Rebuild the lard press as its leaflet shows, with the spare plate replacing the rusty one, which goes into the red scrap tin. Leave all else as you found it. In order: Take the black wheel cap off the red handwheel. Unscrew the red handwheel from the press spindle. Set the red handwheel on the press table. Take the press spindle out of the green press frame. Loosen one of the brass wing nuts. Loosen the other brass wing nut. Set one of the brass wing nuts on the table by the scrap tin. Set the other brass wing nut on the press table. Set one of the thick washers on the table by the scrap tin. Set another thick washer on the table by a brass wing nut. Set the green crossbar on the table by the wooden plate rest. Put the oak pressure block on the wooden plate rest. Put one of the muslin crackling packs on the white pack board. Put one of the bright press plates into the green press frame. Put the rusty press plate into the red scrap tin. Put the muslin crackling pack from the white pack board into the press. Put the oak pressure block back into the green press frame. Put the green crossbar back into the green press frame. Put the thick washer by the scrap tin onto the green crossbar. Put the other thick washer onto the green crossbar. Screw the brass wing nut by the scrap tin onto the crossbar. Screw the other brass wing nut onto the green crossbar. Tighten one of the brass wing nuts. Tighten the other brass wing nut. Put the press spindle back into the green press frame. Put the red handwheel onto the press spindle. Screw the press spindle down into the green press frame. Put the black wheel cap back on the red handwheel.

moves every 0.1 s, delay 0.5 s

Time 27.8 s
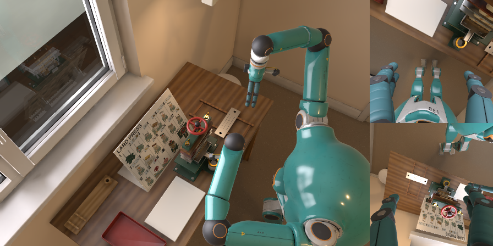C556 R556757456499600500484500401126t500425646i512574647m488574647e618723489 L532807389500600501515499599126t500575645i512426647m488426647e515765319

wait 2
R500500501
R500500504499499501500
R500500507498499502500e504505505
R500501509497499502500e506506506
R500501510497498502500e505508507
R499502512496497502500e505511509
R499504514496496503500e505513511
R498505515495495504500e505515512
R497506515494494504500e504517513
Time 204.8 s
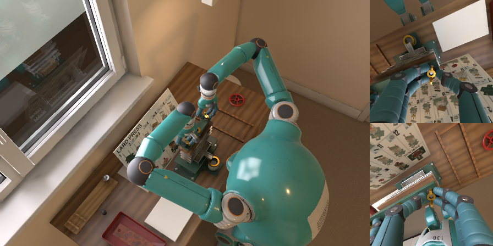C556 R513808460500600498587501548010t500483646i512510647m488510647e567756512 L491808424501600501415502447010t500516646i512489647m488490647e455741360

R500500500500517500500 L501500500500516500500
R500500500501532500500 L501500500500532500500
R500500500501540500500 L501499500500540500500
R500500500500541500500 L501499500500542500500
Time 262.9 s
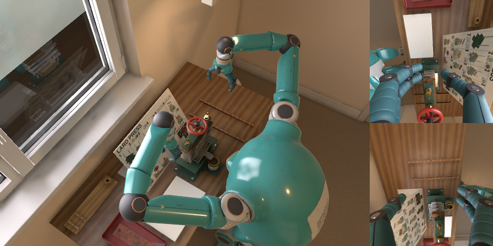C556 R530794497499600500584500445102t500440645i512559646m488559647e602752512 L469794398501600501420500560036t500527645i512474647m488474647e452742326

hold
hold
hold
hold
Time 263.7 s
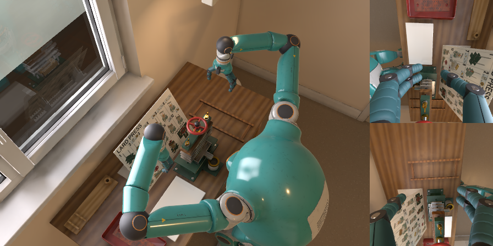C556 R530794497499600500584500445102t500440645i512559646m488559647e601752512 L464795391500600501417500555036t500527645i512474647m488474647e453744318

hold
hold
hold
hold
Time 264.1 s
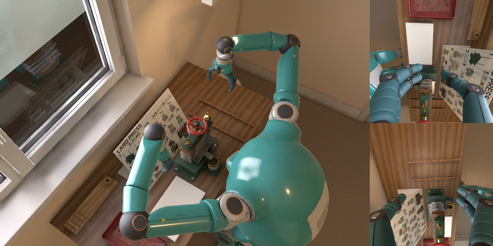C556 R530794497499600500584500445102t500440645i512559646m488559647e601752512 L464795391500600501417500555036t500527645i512474647m488474647e453744318

hold
hold
hold
hold
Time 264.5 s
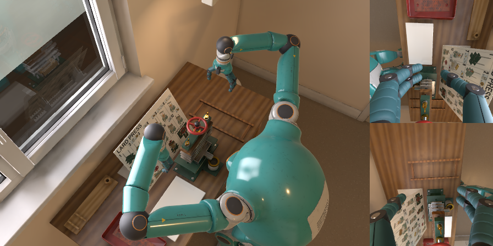C556 R530794497499600500584500445102t500440645i512559646m488559647e601752512 L464795391500600501417500555036t500527645i512474647m488474647e453744318

done
